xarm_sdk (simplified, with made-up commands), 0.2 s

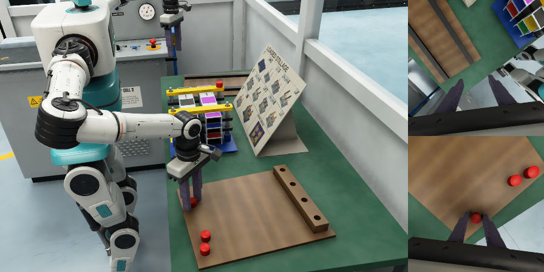R 316 -441 844, 0 0 -100, -75 -66 0, 38. L 380 320 1037, 0 0 -100, -56 -83 0, 68. Base. Camera 232 -1161 1539, 15 83 -55, 98 -20 -4
right.set_servo_cartesian([316.0, -441.1, 844.0, 179.8, -0.1, -48.8])
right.set_gripper_position(252)
left.set_servo_cartesian([380.1, 319.7, 1037.5, -179.9, 0.3, -34.2])
left.set_gripper_position(450)
base.move(0.0, 0.0, 0.0)

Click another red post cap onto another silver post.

right.set_servo_cartesian([316.0, -441.4, 844.2, 179.9, -0.2, -48.9])
right.set_gripper_position(30)
base.move(0.0, -0.1, 0.0)
